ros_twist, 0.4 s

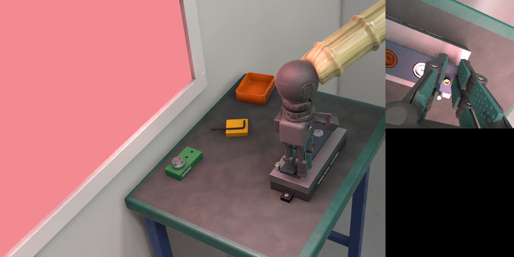R 668 87 890, 0 0 -100, -27 96 0, 18. Camera 120 808 1746, 61 -48 -62, -69 -71 -13

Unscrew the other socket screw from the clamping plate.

twist: {linear: {x: -0.002, y: 0.009, z: 0.001}, angular: {x: -0.02, y: -0.01, z: -0.64}}
gripper: {position: 0.000}
